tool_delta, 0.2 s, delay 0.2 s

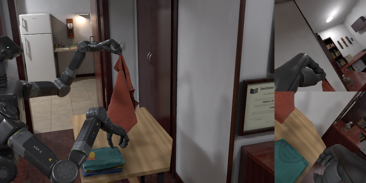R -119 661 1263, -5 99 9, 87 0 50, 29, tips 15 25 124, 22 69 125, 4 69 125, -12 69 121, -28 71 109. L -113 277 1657, 76 61 -22, -61 79 6, 0, tips 14 -45 125, 22 -50 125, 8 -52 127, -12 -47 122, -27 -49 109. Base. Camera 834, -1 30 96, 100 3 0

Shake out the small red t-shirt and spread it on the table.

R500500500500500500501t500500500i500500500m501501501r500500501l500500500 L501456452514502501500t507459476i496525487m497514492r500500500l500500500 B500500500
